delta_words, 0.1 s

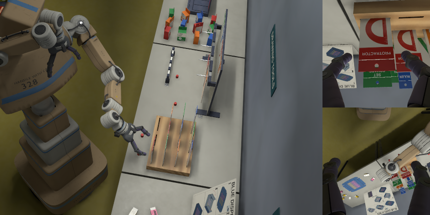R -320 1192 1029, 7 100 -7, 71 0 71, 126, tips 0 -74 146, 0 74 147. L 35 1569 882, 70 70 -11, 15 0 99, 91, tips 0 54 146, 0 -53 147. Base. Camera 1729, 6 82 57, 100 -7 0

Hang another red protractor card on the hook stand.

R right 0 L right 4 down 2 tipaway 0t500500500i500500500 B500500500
